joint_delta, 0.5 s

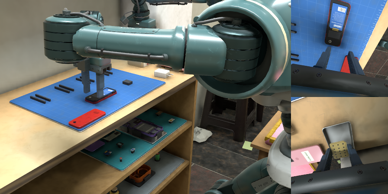R joints 94 28 -103 46 -85 87 -70, 623 -307 70, 0 -10 -100, 100 -4 0, 40. L joints 92 29 -97 87 92 -84 148, 507 118 52, 1 1 -100, -100 1 -1, 44. Torso joints 308. Base. Camera -154 793 458, 52 -75 -41, -82 -57 1

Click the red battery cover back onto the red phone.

R498499500498500498499497 L505658487642490509483514 T502 B500500500
